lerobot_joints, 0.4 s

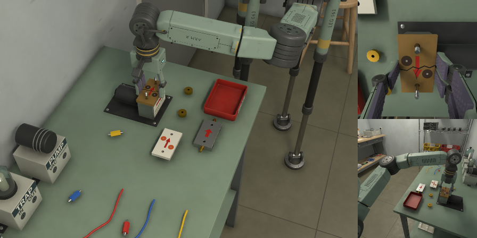R joints 16 108 84 83 73 98 -79, 508 -484 84, 0 0 -100, -38 -93 0, 53. Torso joints 588. Base. Camera 1483 -398 1057, -66 0 -75, 1 100 -2
{"j1.pos": 16.3, "j2.pos": 107.6, "j3.pos": 83.8, "j4.pos": 82.8, "j5.pos": 73.2, "j6.pos": 98.2, "j7.pos": -79.2, "grip.pos": 44, "t1.pos": 588.2, "forward.pos": 0.0, "left.pos": 0.0, "turn_left.pos": 0.0}

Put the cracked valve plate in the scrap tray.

{"j1.pos": 17.4, "j2.pos": 112.2, "j3.pos": 80.8, "j4.pos": 77.7, "j5.pos": 69.7, "j6.pos": 103.2, "j7.pos": -77.1, "grip.pos": 40, "t1.pos": 588.2, "forward.pos": 0.0, "left.pos": 0.0, "turn_left.pos": 0.0}
